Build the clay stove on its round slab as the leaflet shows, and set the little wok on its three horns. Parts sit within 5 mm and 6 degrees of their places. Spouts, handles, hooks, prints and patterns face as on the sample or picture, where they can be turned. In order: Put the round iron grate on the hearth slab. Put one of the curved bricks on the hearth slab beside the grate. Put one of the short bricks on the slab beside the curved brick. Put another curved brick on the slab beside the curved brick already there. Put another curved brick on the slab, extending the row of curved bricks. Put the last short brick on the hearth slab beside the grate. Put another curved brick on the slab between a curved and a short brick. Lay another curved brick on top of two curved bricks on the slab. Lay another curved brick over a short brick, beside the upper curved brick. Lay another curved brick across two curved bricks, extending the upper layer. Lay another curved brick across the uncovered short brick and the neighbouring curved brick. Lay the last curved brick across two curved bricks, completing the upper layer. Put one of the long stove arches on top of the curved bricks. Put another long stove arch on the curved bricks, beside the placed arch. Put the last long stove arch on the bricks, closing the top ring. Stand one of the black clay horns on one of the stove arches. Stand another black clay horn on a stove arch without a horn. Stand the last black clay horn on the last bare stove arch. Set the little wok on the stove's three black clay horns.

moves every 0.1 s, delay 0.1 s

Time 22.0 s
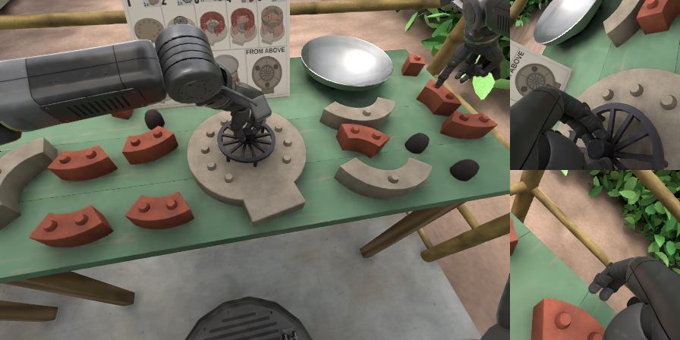C555 R634586392500600500593500536064t515507624i524586626m506586625r490540566l478539560e596525304 L496587338499600500441500419016t515470624i524439625m506439625r490460559l478460553e408540289 E489546

hold
Lm500508497r500499499l500499499
hold
L499500499500498499500
L500502499501496498500i499510497r500498499
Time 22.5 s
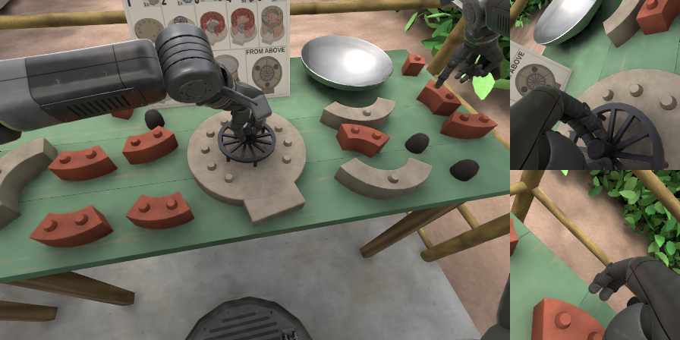C555 R634586392500600500593500536064t515507624i524586626m506586625r490540566l478539560e596525304 L496587338500600500441500420016t515470624i524439625m507439625r490459557l478458551e408540289 E489546

L499504499501496498500
L499503499501497498500e500501500
L499501499501498499500
hold
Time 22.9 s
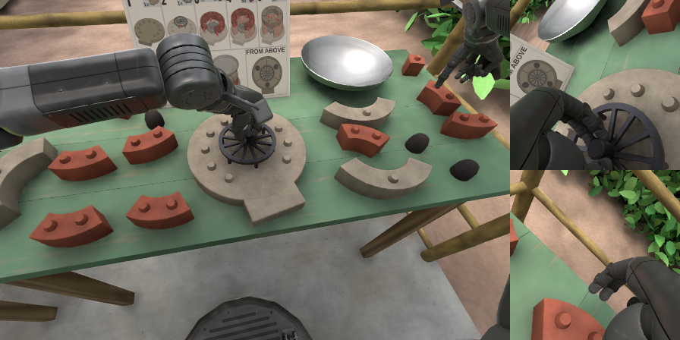C555 R634586392500600500593500536064t515507624i524586626m506586625r490540566l478539560e596525304 L496588338502600501444502417015t515470624i525440625m507439625r490457556l478458551e407541289 E489546

hold
hold
R496497491500494499500 Lt503484495
R493496483500487499500
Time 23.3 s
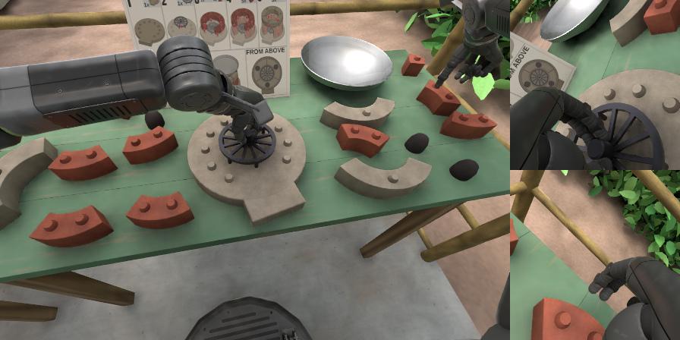C555 R634587392500600500593500536064t515507624i524586626m506586625r490540566l478539560e596526305 L496588339502600502445503416015t515470624i525440625m507439625r490457556l478458551e407541289 E489546

R489494471500478500500
R485493465500472501500
R482493460500468501500
R481494459500466500500
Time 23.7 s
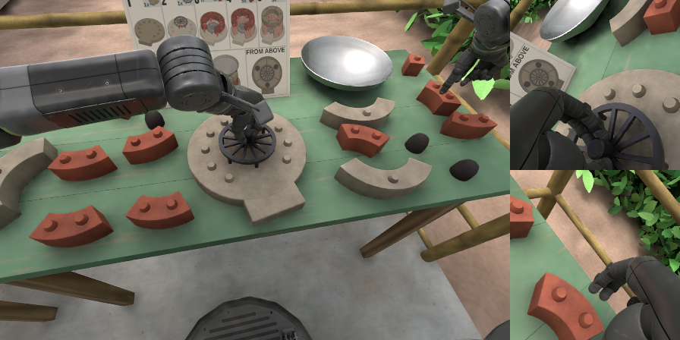C555 R631585383500600500581500558064t515507624i524586626m506586625r490540566l478539560e608517291 L496588339502600502445502416015t515470624i525440625m507439625r490457556l478458551e407541289 E489546

R481495459500465500500
R481494460499465500500 Lt504484495i497509497
R481494461499467500500e534557451
R481494463499468500500e525582462
